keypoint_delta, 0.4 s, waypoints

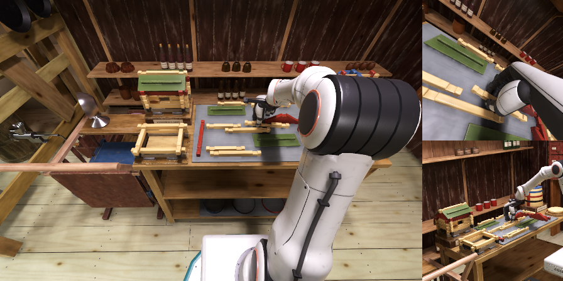R 236 599 671, -1 100 0, 12 0 99, 13, tips 21 49 176, 34 82 179, 9 83 178, -14 58 84, -30 58 76. Base. Camera 634, 0 74 67, 100 0 0

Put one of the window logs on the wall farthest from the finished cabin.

R500495500501501512498501487t502517494i498489497m499492497r500503496l500501496 B500500500
